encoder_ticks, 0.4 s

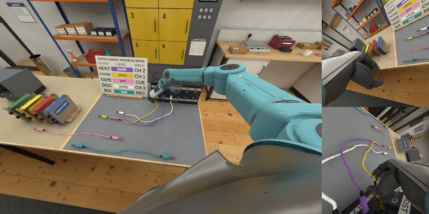R joints 80 38 -98 61 111 -43 -78, 594 -260 927, 28 -19 -94, 15 98 -15, 25, tips 15 27 124, 24 67 125, 7 67 125. L joints 21 55 10 123 55 -97 21, 428 398 1123, 0 0 -100, -100 0 0, 24, tips 15 -28 124, 24 -67 126, 7 -66 125. Torso joints 396. Base. Head -28 48. Camera 110 -37 1450, 59 -31 -75, -47 -88 0
2953,2486,931,2745,3315,1555,1164,25,15,27,124,24,67,125,7,67,125,2285,2669,2167,3442,2677,939,2283,24,15,-28,124,24,-67,126,7,-66,125,396,0,0,2048,1730,2598

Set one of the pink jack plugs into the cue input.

3001,2532,903,2869,3260,1564,1273,24,15,27,124,24,67,125,7,67,125,2285,2669,2167,3442,2678,939,2283,24,15,-27,124,24,-67,125,7,-66,125,396,0,0,2048,1730,2598
